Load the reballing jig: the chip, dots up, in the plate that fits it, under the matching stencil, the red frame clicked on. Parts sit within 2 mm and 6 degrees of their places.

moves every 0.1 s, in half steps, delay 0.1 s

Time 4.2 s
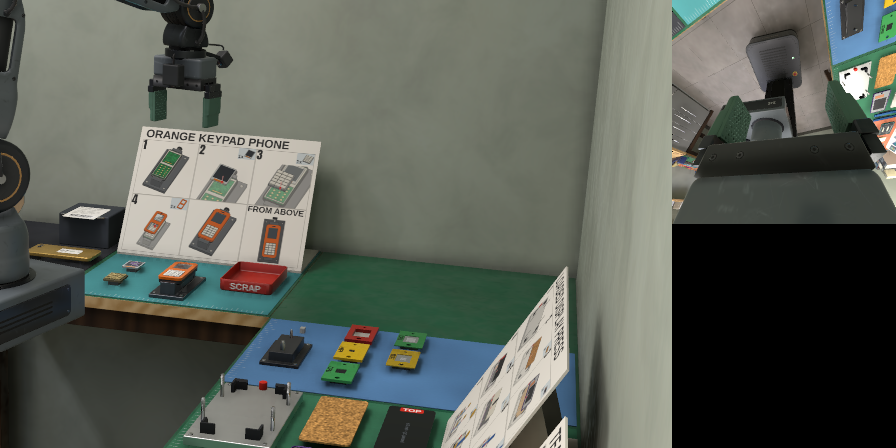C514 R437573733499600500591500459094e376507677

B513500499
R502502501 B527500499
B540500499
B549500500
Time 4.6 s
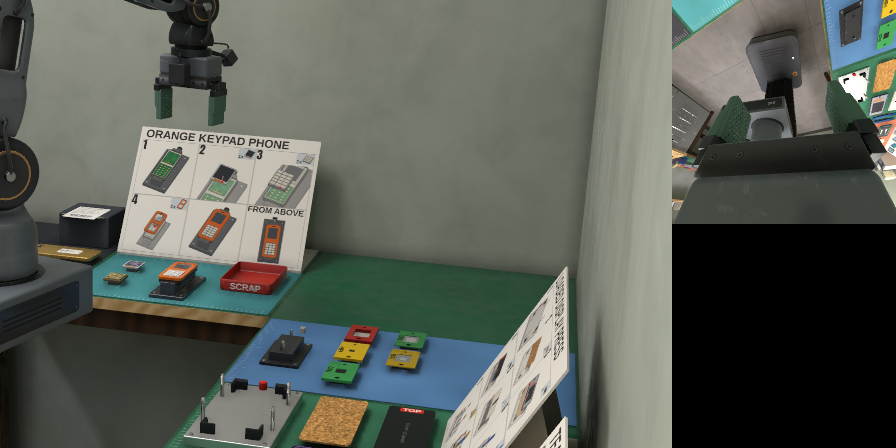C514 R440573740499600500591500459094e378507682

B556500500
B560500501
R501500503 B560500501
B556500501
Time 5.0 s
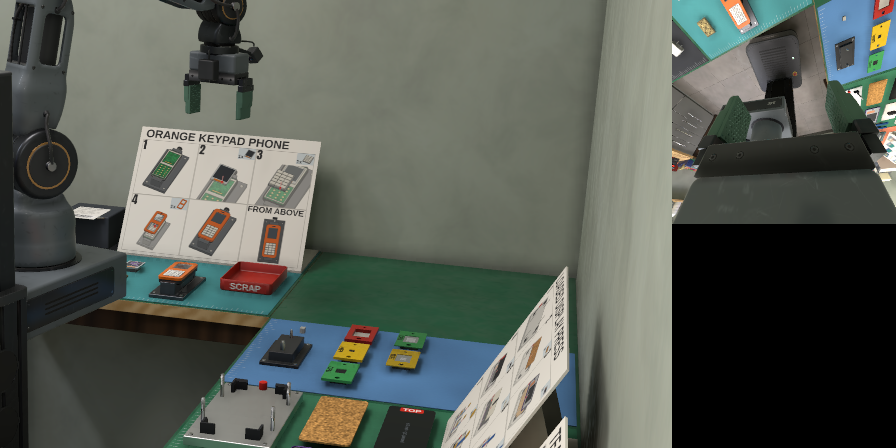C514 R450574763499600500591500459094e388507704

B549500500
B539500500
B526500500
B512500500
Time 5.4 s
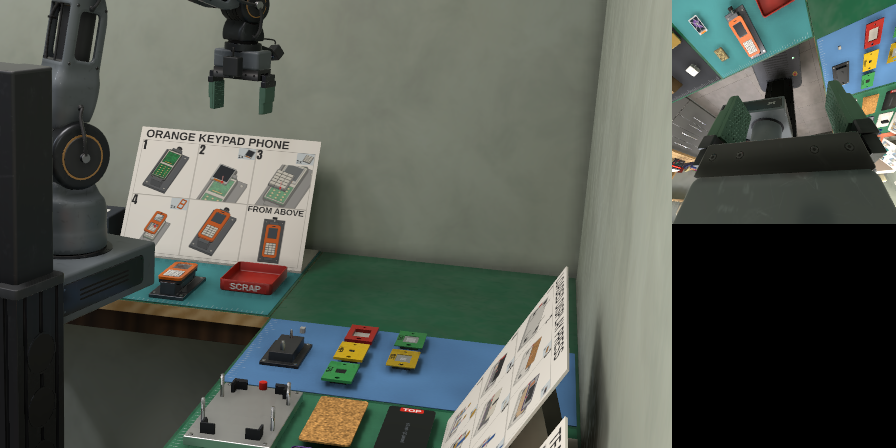C514 R459574783499600499591500459094e398507726

B503500497
B500500491
B501500482
B502500474
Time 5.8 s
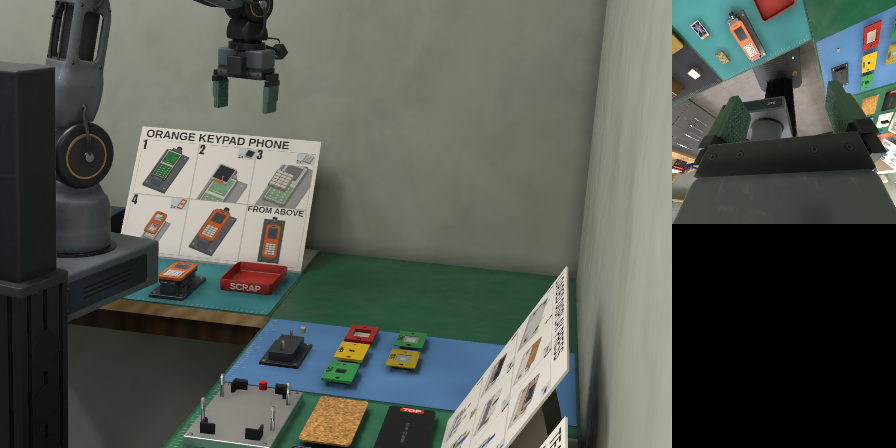C514 R460573782499600500591500458094e398507727

B502500467
R501500498 B502500460
B503500453
B504500447
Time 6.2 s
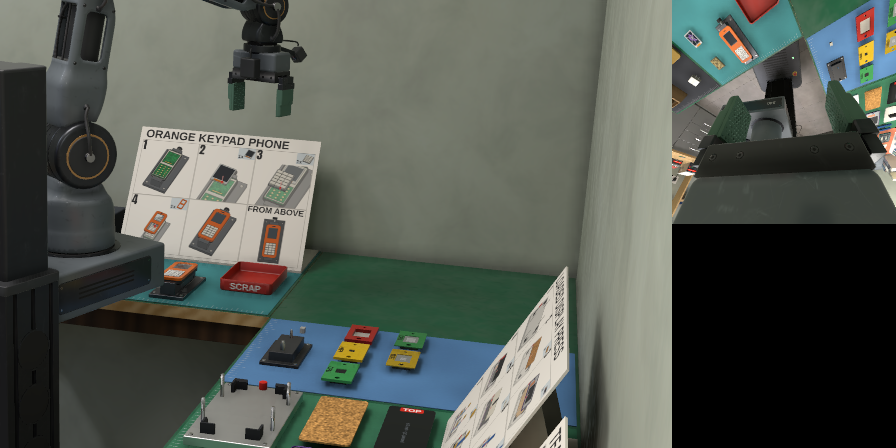C514 R469573774499600500585500448094e400507726

R502500501 B505500442
B505500436
B505500431
R501500498 B506500427
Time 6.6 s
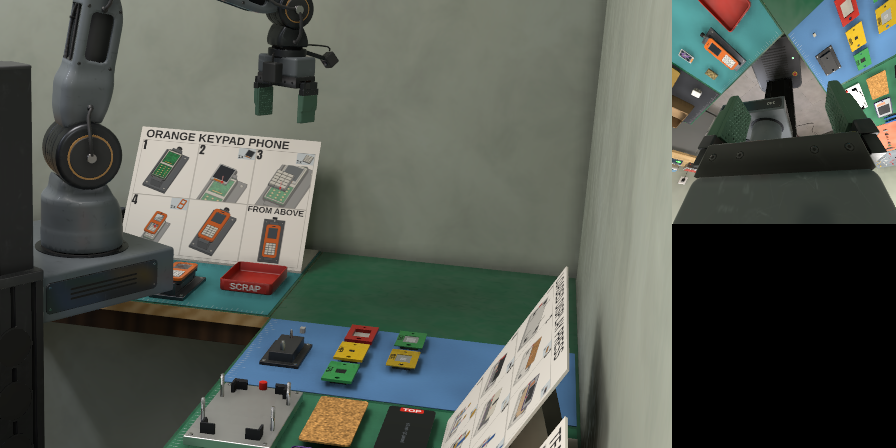C514 R481573759499600500574500433094e405507725

B506500424
B506500421
B507499418
B507499417
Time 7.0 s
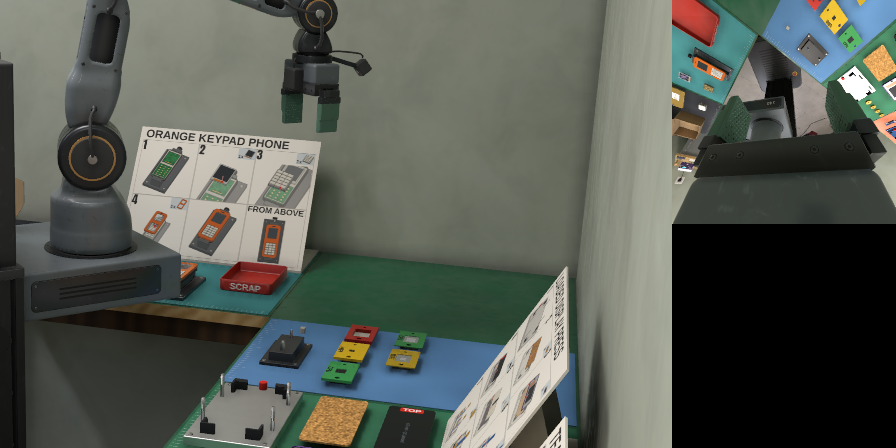C514 R492573737499600500557500418094e410507722

B506499416
B506499418
B507499419
B507499420
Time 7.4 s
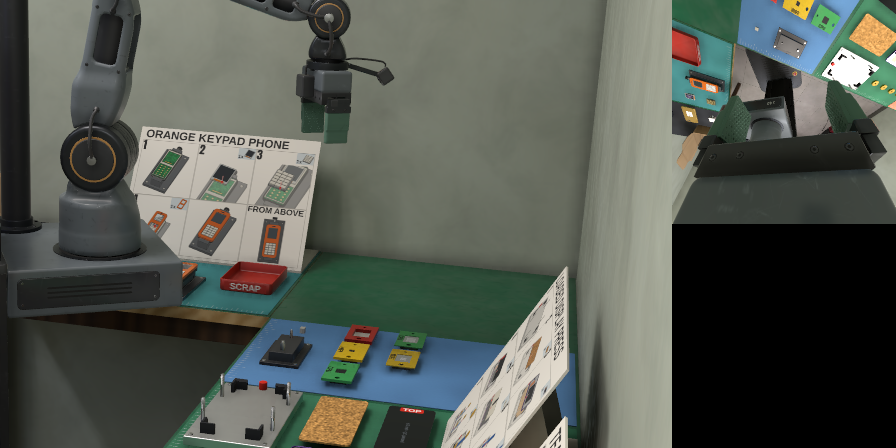C514 R498573711499600500534500406094e414507717

B506499422
B505499425
B505499429
B505499434
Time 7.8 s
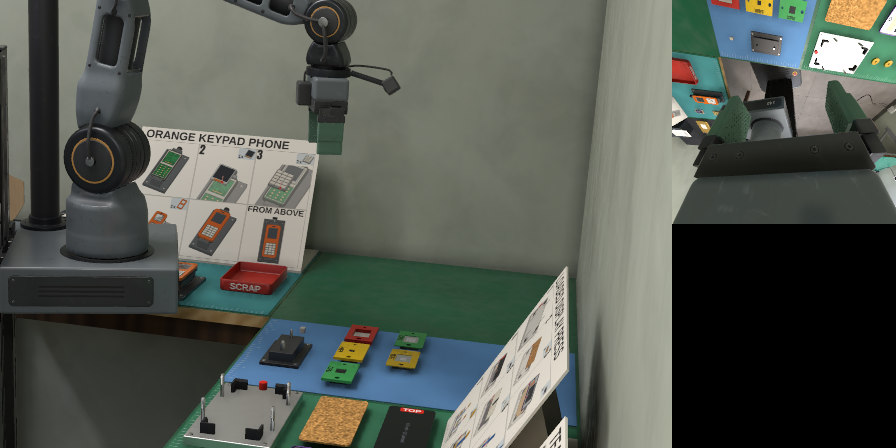C514 R497573687499600500512500401094e418507712

B505500440
B504500445
B504500450
R499500502 B504500456
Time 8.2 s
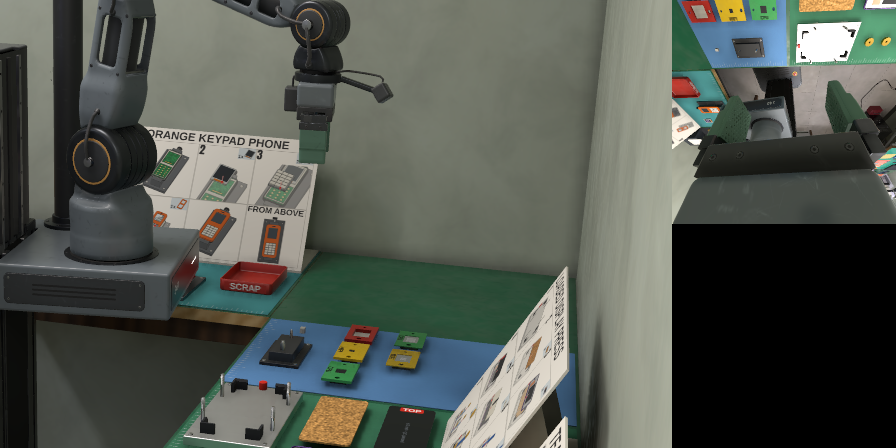C514 R493573669499600501493500400094e419507707

B503500463
B502500471
B501500479
R502500501 B501500486
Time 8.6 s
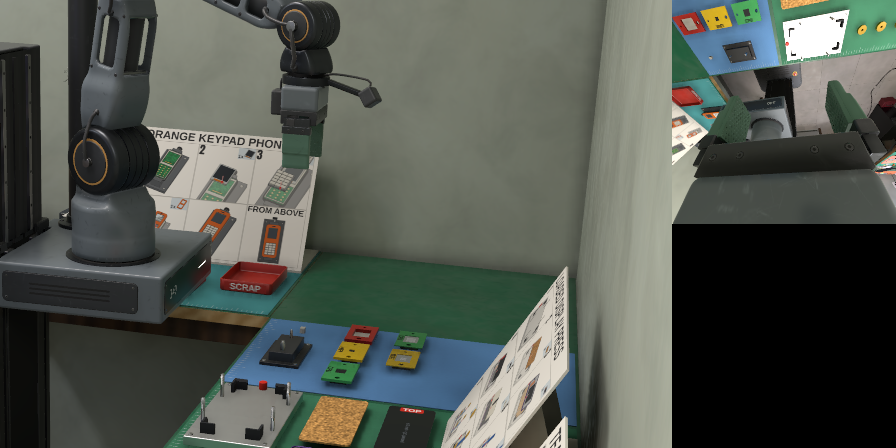C514 R489573659499600501483500401094e420507705

hold
hold
hold
R506516506500490500500 B500500500
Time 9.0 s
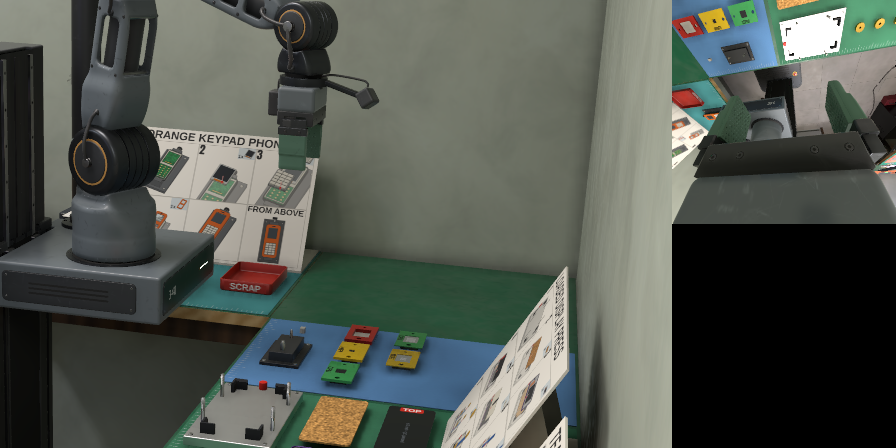C514 R488573657499600501481500402094e420507704

R514536515500480500494
R521556524500468500500
R525570532500456500489
R527582537500450500500
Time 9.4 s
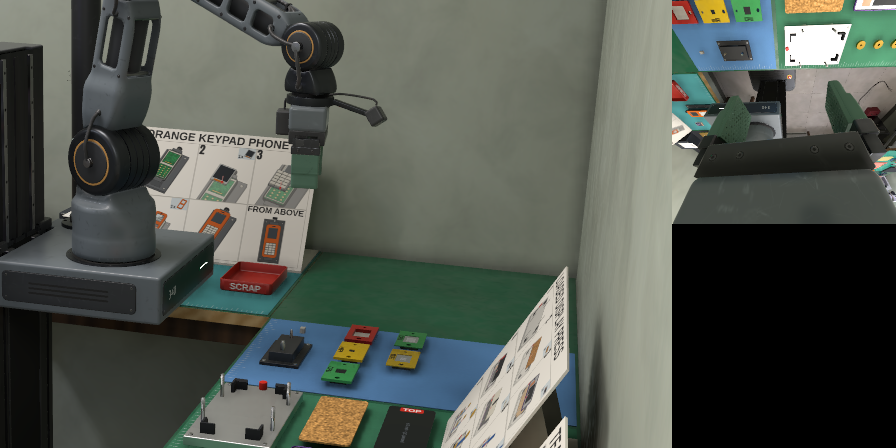C514 R492583661499600500500500400094e422507703

R531586539500448500486
R531588539501448498500
R531588539501446498495
R531586539499446497500
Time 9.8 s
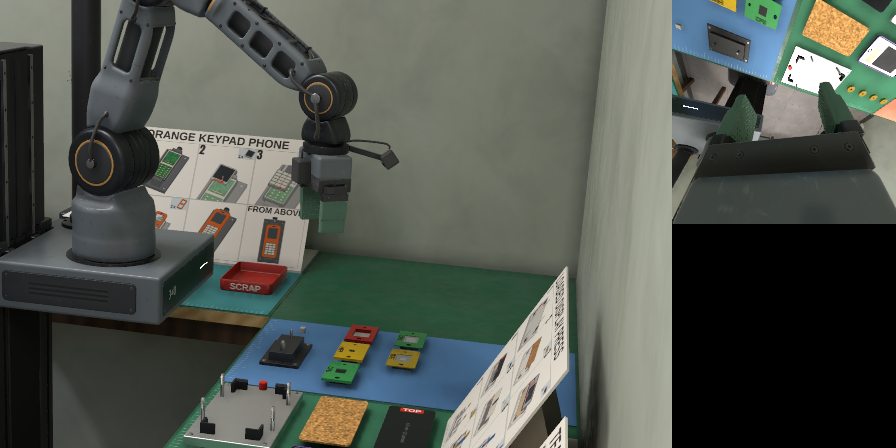C514 R499604671499600500544501410072e434510700

R531588539498448499495
R529590538500448500500
R527590533501448498495
R522592527501448498500
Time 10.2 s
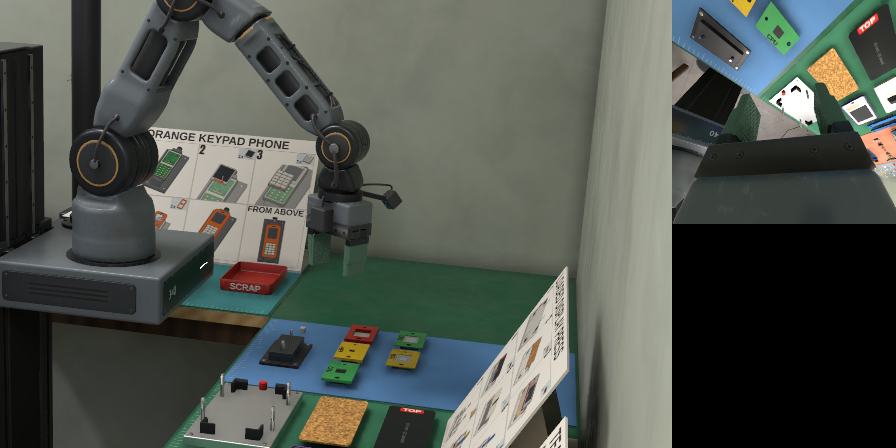C514 R505622678499600500572500431063e444514699

R519594524500448500500
R517594519500448500500
R512588513501452498500
R506576506501464498500
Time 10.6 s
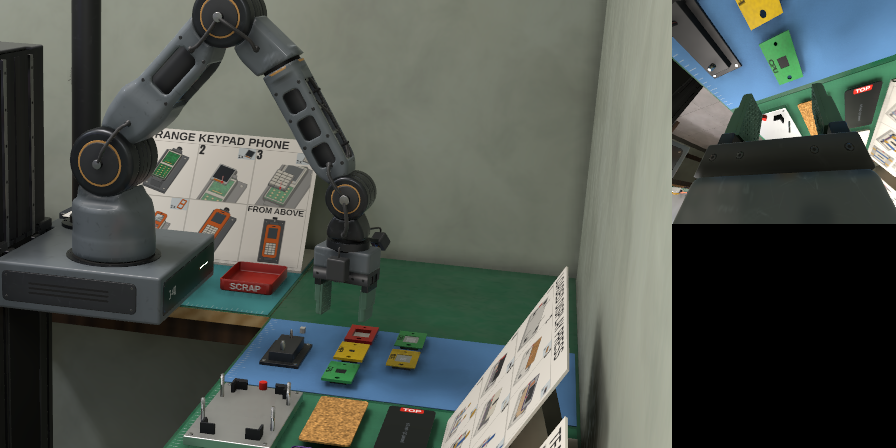C514 R509642683499600500593501465062e458523697

R503562503501476498500
R501544503499486497500
R500528500
R500512500500500500500
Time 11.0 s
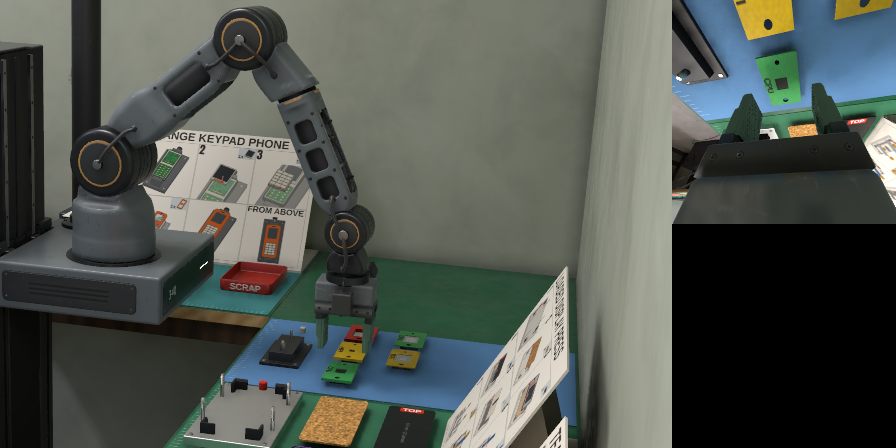C514 R509655683500600500598500481062e468532695

hold
R500500500
hold
hold
R498514499
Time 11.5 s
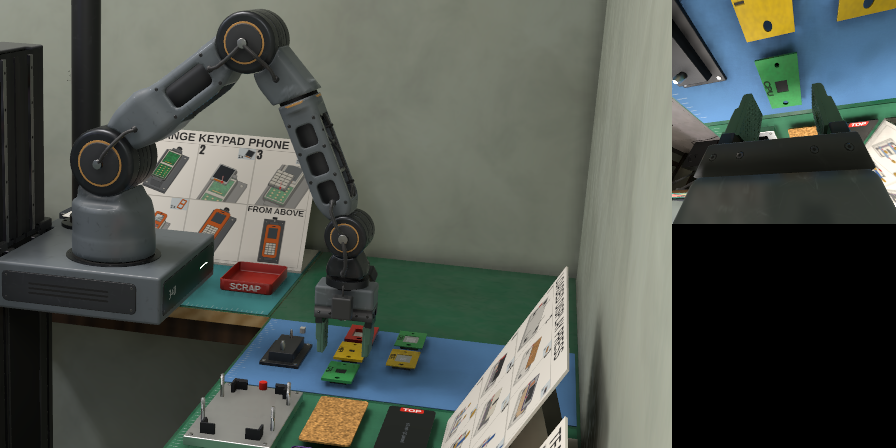C514 R509656683500600500598500480062e468532695

R497528497
R497536497499500502500
R497536497
R498530499
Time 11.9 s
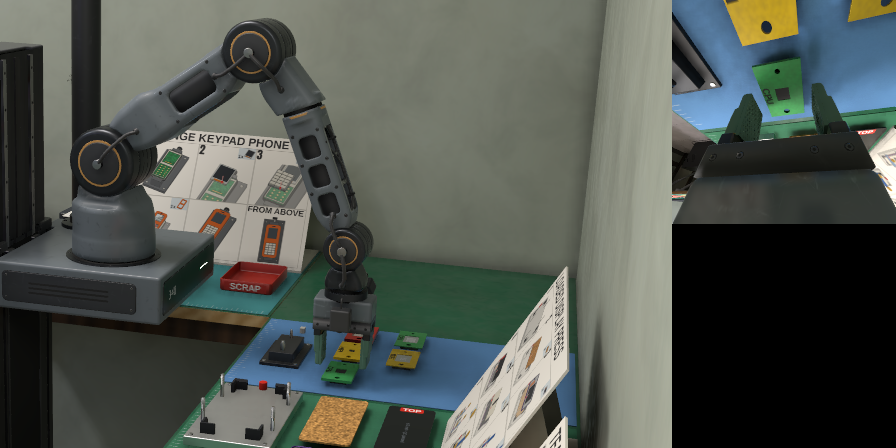C514 R509662683499600500598501480062e471536694

R498522499
hold
hold
R500500500
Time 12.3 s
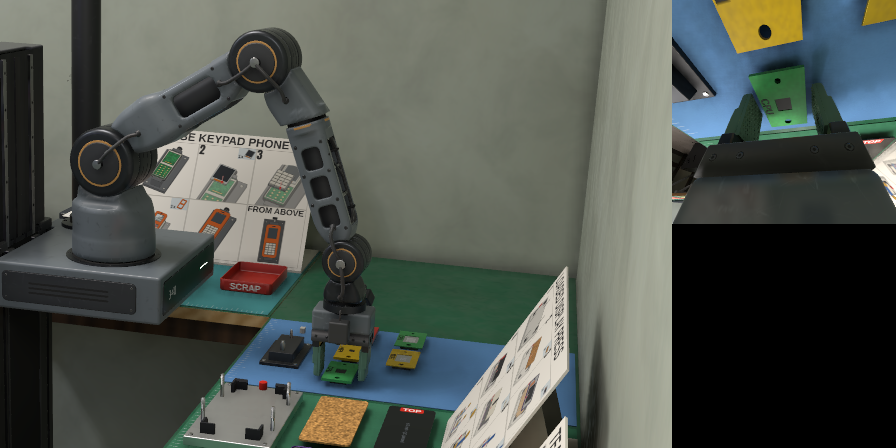C514 R508666683500600500598500480062e473539693

R500500500502500501495
hold
hold
hold
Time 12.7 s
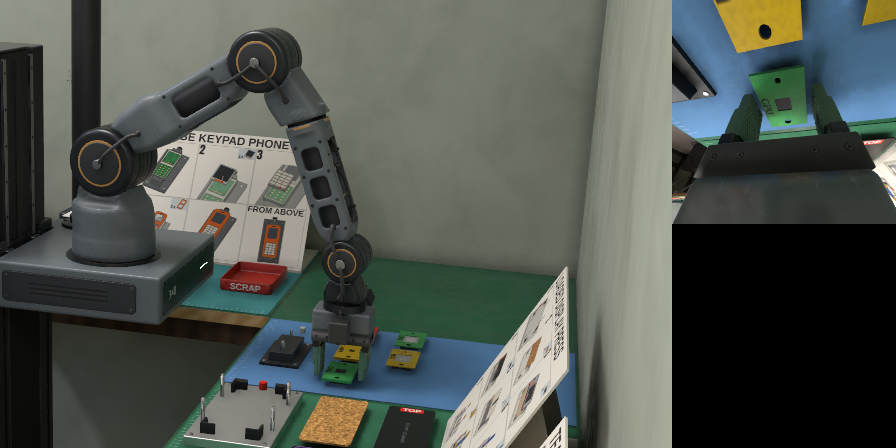C514 R508666683499600501598501480062e473539693

hold
R500500500500500500495
hold
R500500500500500500495
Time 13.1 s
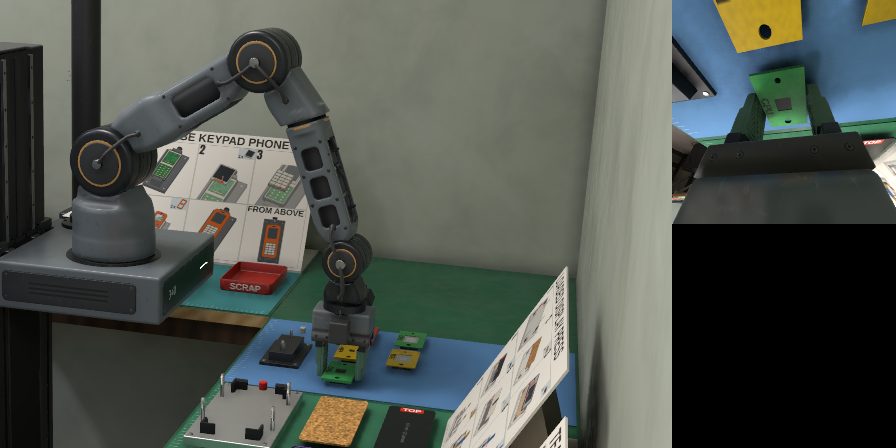C514 R508666683499600501598501480052e473539693

hold
R500500500500500500495
hold
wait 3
R500488500
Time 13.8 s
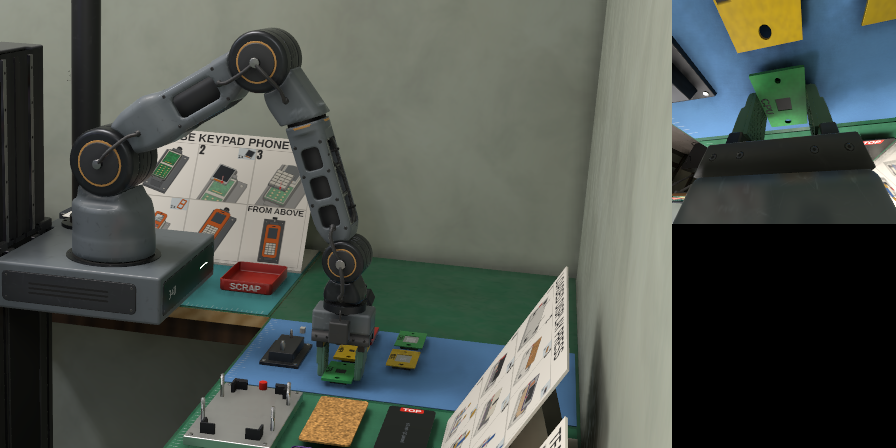C514 R508666683499600501598501480049e473539693

R499474502
R490460509
R479454522
R460466547
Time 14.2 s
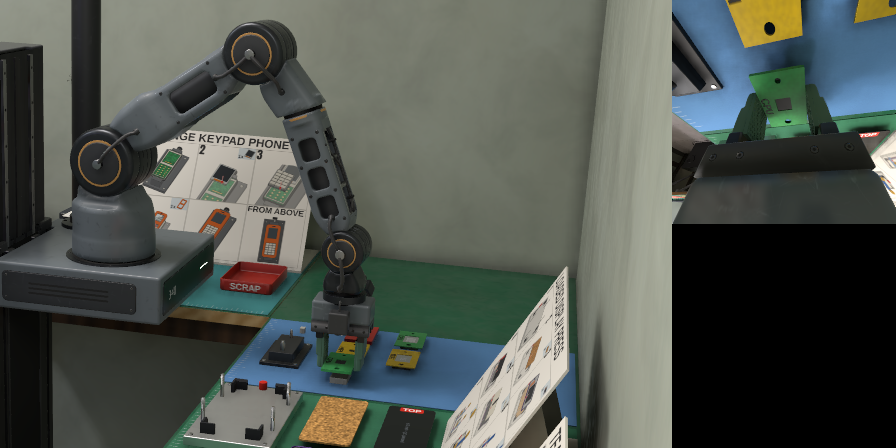C514 R507659684500600500598501480049e468533695

R442484568
R435498575
R438504573
R446506562
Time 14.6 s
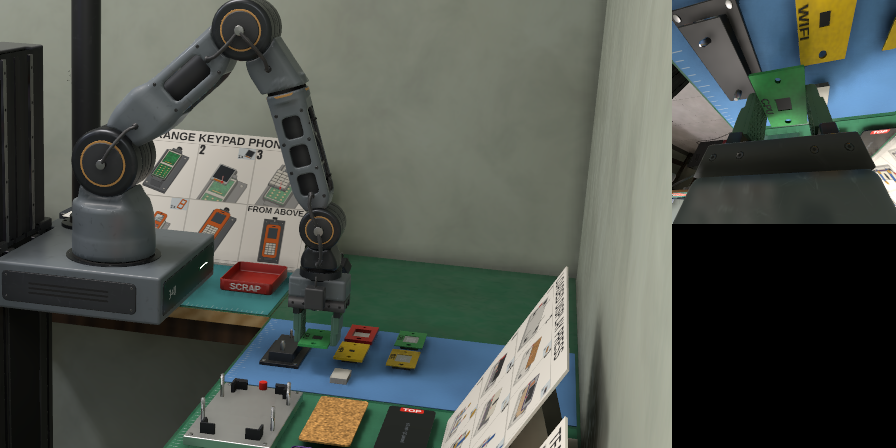C514 R495656699500600500598500480049e464527704

R457504549
R470504536
R479502524
R490500511500502500500
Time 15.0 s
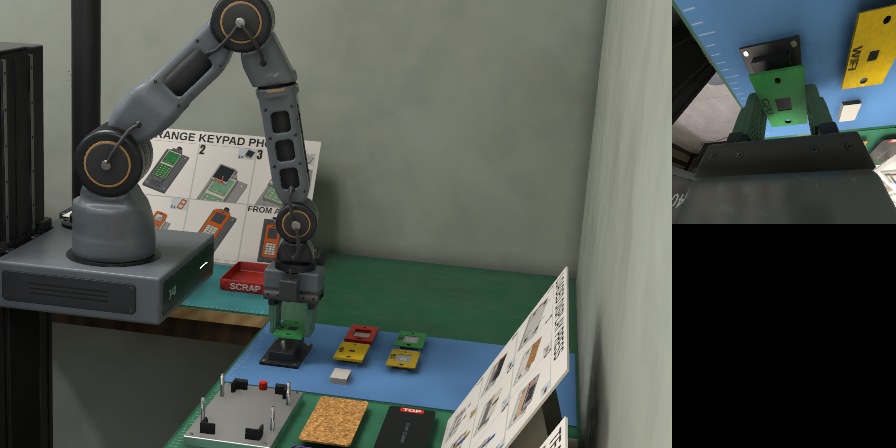C514 R487657708499600500598501480049e463526709

R497500503
hold
hold
hold
hold
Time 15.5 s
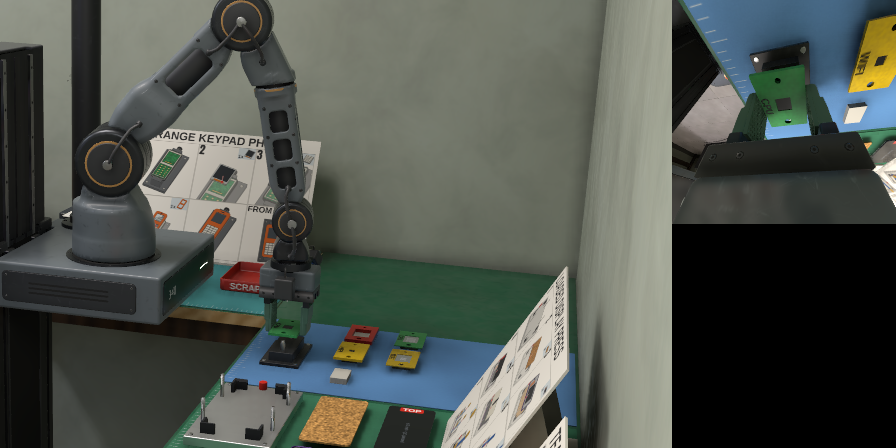C514 R485657710499600500598501479049e463525710

hold
R500500489
R500500483502498501500
R499504485
R501508492
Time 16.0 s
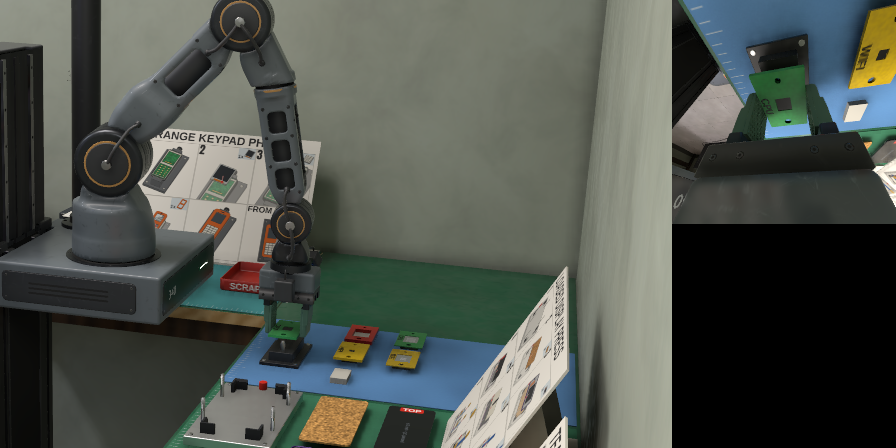C514 R485658707499600501598501480049e463526708

R501512496
R501514498
R500516500
R500518500
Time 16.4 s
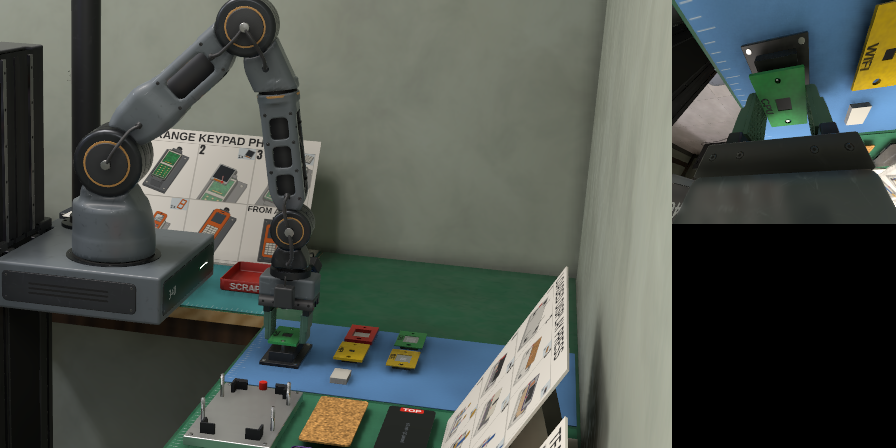C514 R485660707499600501598501480049e465527708

R500514500
R500506500
R500502500
hold
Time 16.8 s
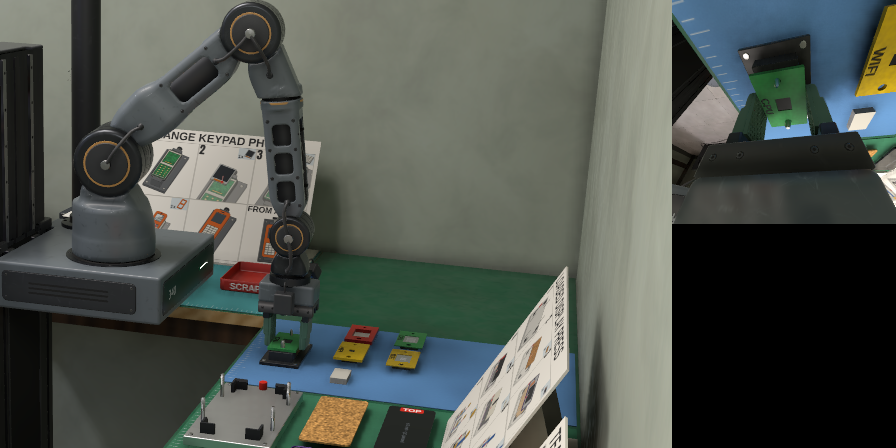C514 R485663707499600501598501480049e467530708

hold
R500500500500500500510
hold
hold
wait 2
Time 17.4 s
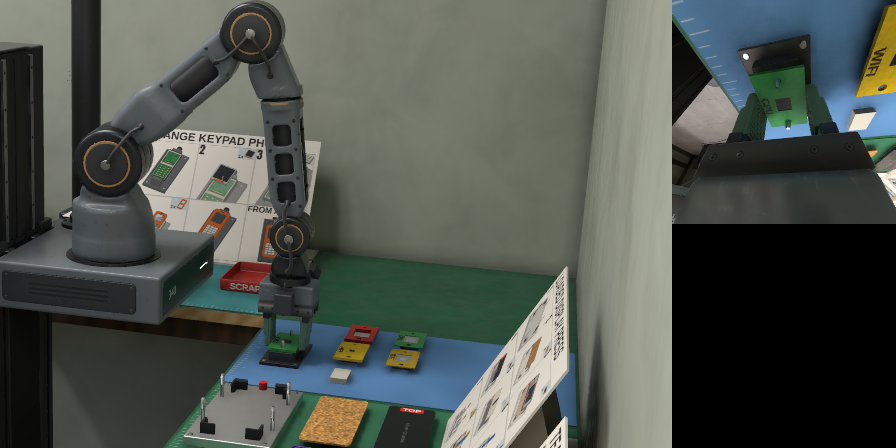C514 R485663707499600501598501480055e467530708

hold
hold
hold
R500478500
R504456499500502500497
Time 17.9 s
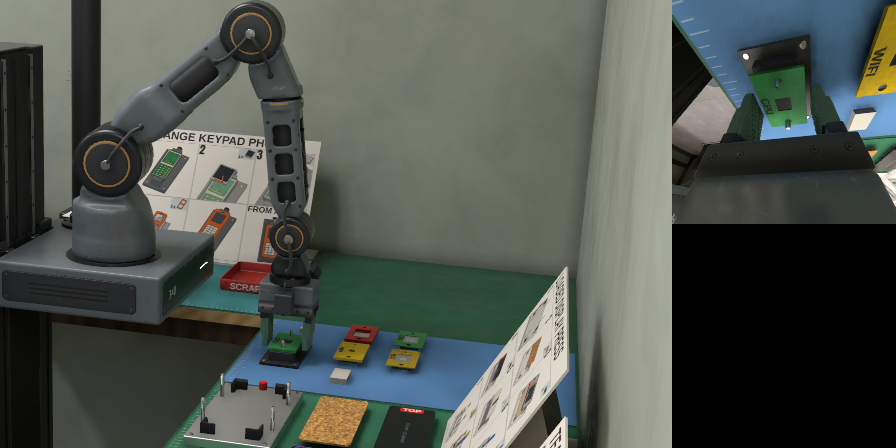C514 R485662707499600501598501480059e467530708

R526456505500510500500
R554468511500520500500
R582484514500536500500
R594496516500550500495
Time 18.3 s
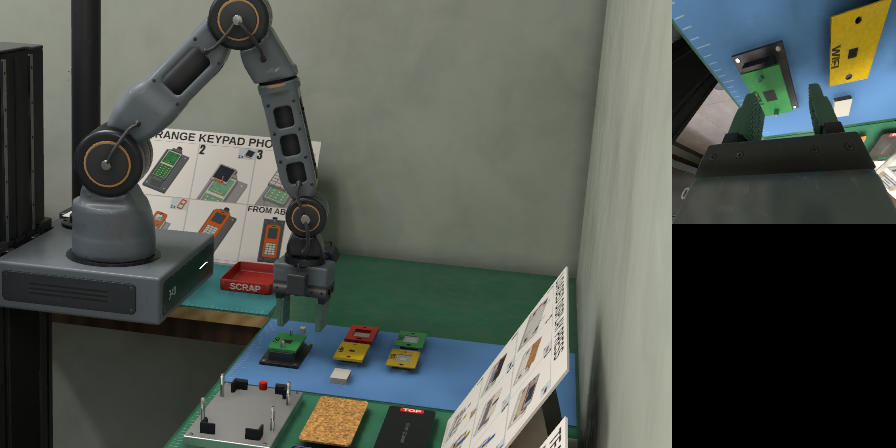C514 R494654708499600501595501469056e462525709

R600502518500556500500
R600502518500558500497
R600502517500558500500
R602502517500558500500
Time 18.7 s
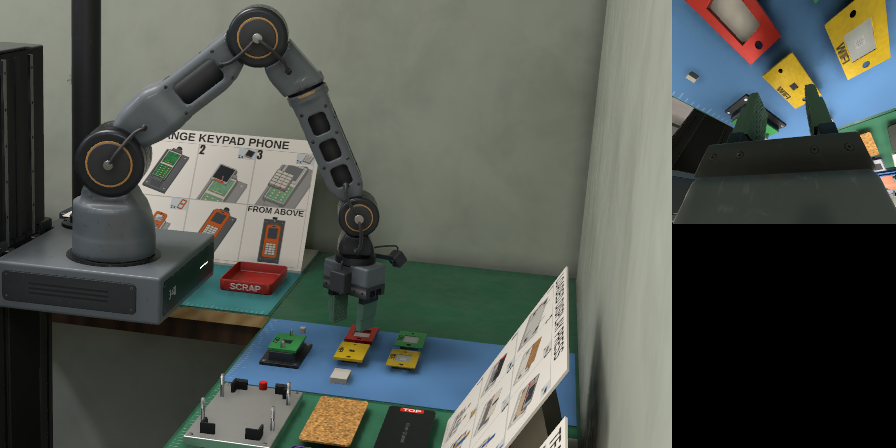C514 R518654712499600500570501428048e471534711

R600502518500558500500
R600502518501558498500
R600502518501558498500
R600502518500558500500
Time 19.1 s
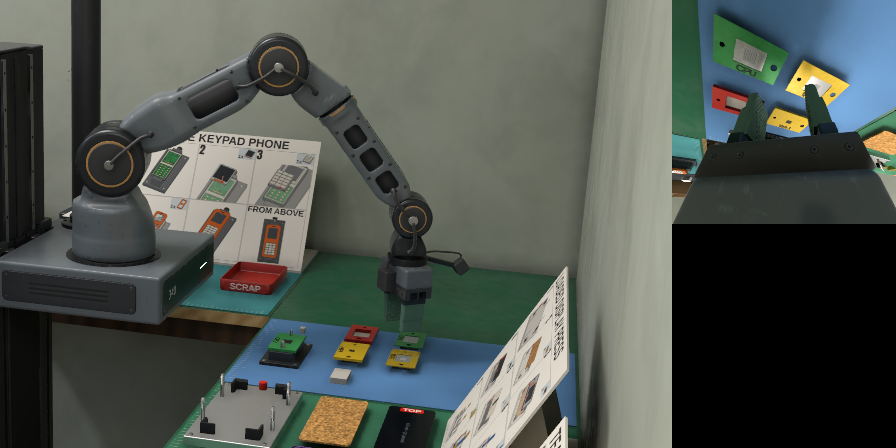C514 R538655715499600501537501407048e478543713

R598504518500556500500
R590508515501552498500
R574516513499536497500
R556522509499520497500
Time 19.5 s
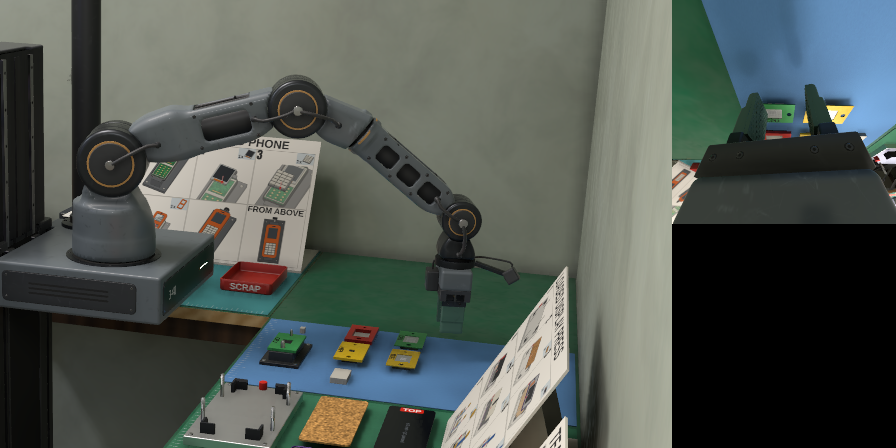C514 R558656719499600501497501400048e486560715

R534526506501510498500
R516524502
R506514500
hold
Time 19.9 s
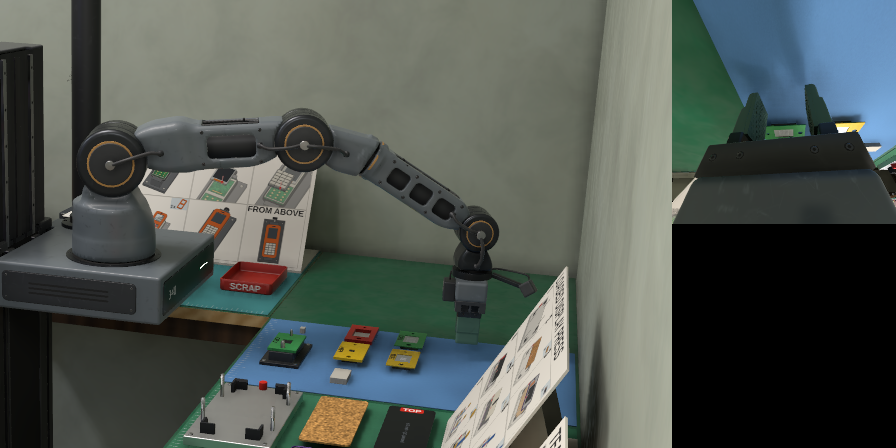C514 R565661720499600500491500400048e489574715

hold
B501500500
B509500500
B523500500
B538500500
